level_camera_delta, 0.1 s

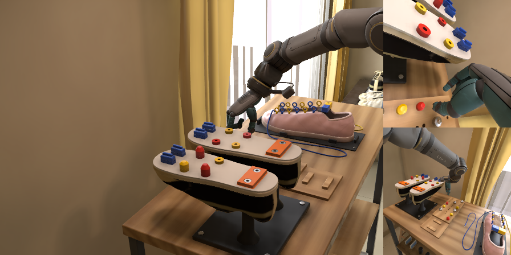R 97 497 1013, 0 100 0, -97 0 -23, 15, tips 13 20 105, 13 59 105, 5 36 62. Base. Camera 612, -2 42 91, 100 6 0

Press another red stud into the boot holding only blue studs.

R498557505500500500500t500500500i500500500m500500500 B500500500
